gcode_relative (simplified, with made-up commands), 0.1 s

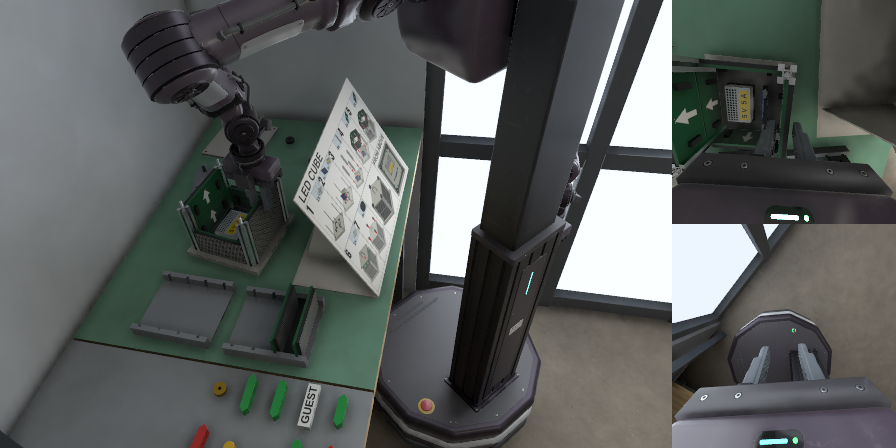R -40 -258 592, 0 0 -100, -100 0 0, 40. L 268 390 959, 0 0 -100, -86 -50 0, 24. Base. Camera -521 695 1724, 59 -37 -72, -59 -80 -8

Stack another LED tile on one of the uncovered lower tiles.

T2 G91 G1 X-4.6 Y1.8 Z14.6 A-0.1 B0.1 C0.3 S27.8
